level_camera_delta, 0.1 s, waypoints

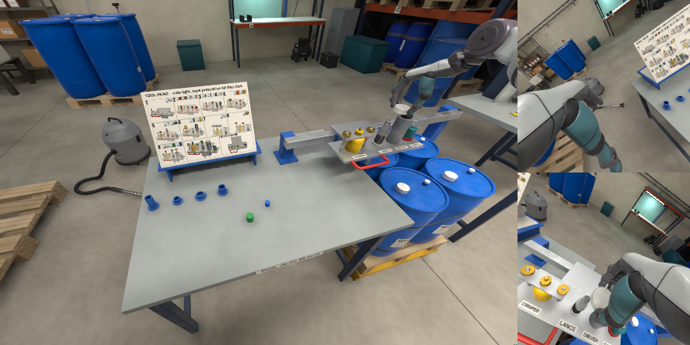R 534 316 682, -3 100 -1, -28 0 96, 45, tips 22 24 153, 34 89 155, 9 90 154. L -649 213 267, 0 100 1, 25 1 -97, 119, tips 21 14 152, 30 -130 154, 6 -130 154. Base. Head -14 44. Camera 648, 0 69 72, 100 0 0

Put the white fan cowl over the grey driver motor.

R525499513500500496485t501519496i499490498m499492498 L500501500499501500500t500500500 B500500500 E498500
